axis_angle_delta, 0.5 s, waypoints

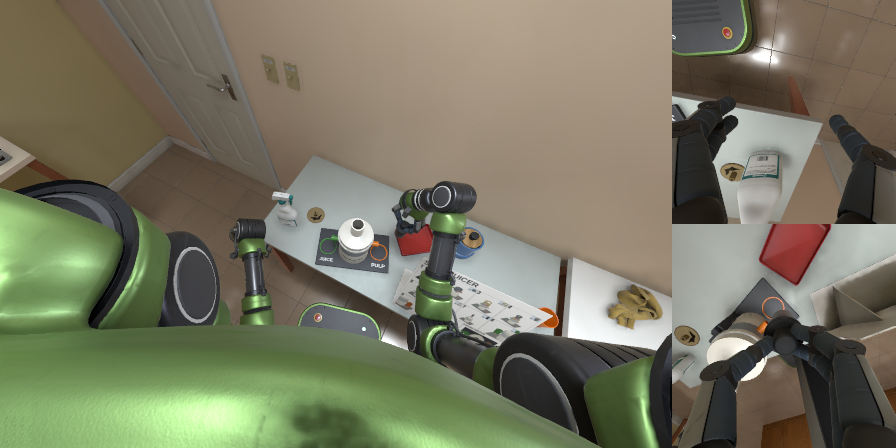R 462 -135 298, -3 -4 -100, -55 -84 5, 16, tips 0 -18 145, 12 16 146, -12 16 146. L 319 398 125, 0 0 -100, 15 99 0, 103, tips 0 60 146, 12 -60 147, -12 -60 147. Base. Camera 93 14 964, 43 10 -90, 22 -97 0

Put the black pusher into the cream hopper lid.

right position: -1.0 14.6 6.2; rotation: 0.02 -0.16 0.99 2.4; gripper: 0.2; thumb: 0.0 1.1 -0.4; index: 0.0 -0.9 -0.4; middle: 0.0 -0.9 -0.4
left position: 0.0 0.0 0.0; gripper: 10.4; thumb: 0.0 0.0 0.0; index: 0.0 0.0 0.0; middle: 0.0 -0.1 0.0
base: 0.0 0.0 0.0
